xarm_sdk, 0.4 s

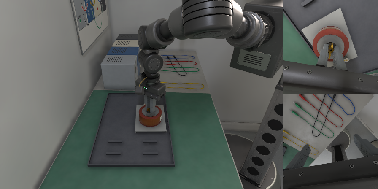R 457 -4 274, 0 0 -100, 0 -100 0, 110. L 270 567 77, 0 0 -100, 100 5 0, 14. Base. Camera -141 1035 565, 58 -59 -56, -73 -69 -3
right.set_servo_cartesian([456.9, -4.1, 273.9, 180.0, 0.0, 0.0])
right.set_gripper_position(850)
left.set_servo_cartesian([270.2, 566.8, 77.4, 179.8, 0.0, 92.9])
left.set_gripper_position(107)
base.move(0.0, 0.0, 0.0)

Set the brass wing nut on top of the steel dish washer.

right.set_servo_cartesian([456.8, -4.3, 274.0, 180.0, 0.0, 0.0])
left.set_servo_cartesian([270.3, 567.1, 80.1, 179.7, 0.0, 93.1])
left.set_gripper_position(354)
